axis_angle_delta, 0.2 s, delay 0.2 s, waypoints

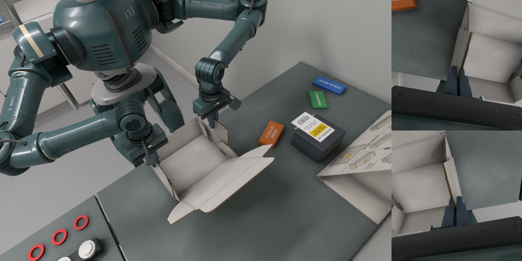R 429 -116 129, 0 1 -100, 0 -100 -1, 2. L 431 112 126, 1 -2 -100, -1 -100 2, 2. Base. Camera 832 -184 701, -56 31 -77, 60 79 -11

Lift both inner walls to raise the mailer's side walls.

right position: 0.0 -2.6 -0.5; rotation: 1.00 -0.04 0.07 6.1; gripper: 0.0
left position: 0.1 2.5 -0.1; rotation: -1.00 0.00 -0.01 6.1; gripper: 0.1
base: 0.0 0.0 0.0
